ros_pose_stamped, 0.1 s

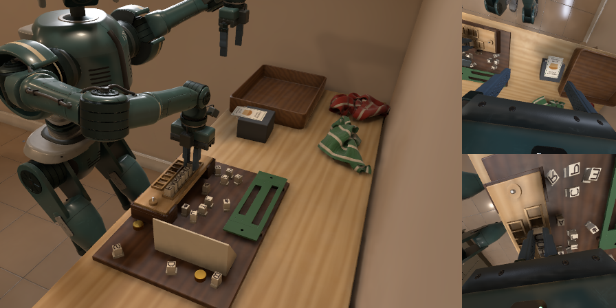R 378 -32 93, -3 -4 -100, 100 -1 -3, 17. L 356 278 335, 0 0 -100, 0 100 0, 110. Base. Camera 782 -811 715, -29 78 -55, 92 38 6
right_pose: {position: {x: 0.3779, y: -0.0324, z: 0.0934}, orientation: {x: 0.709, y: 0.705, z: -0.026, w: 0.005}}
right_gripper: {position: 0.0167}
left_pose: {position: {x: 0.3556, y: 0.2777, z: 0.3346}, orientation: {x: 0.000, y: 1.000, z: 0.000, w: 0.000}}
left_gripper: {position: 0.1100}
base: {forward: 0.0000, left: 0.0000, turn_left: 0.000}

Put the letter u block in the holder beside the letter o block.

right_pose: {position: {x: 0.3775, y: -0.0328, z: 0.0884}, orientation: {x: 0.709, y: 0.705, z: -0.004, w: 0.003}}
right_gripper: {position: 0.0000}
left_pose: {position: {x: 0.3556, y: 0.2779, z: 0.3345}, orientation: {x: 0.000, y: 1.000, z: 0.000, w: 0.000}}
base: {forward: 0.0000, left: 0.0001, turn_left: 0.000}
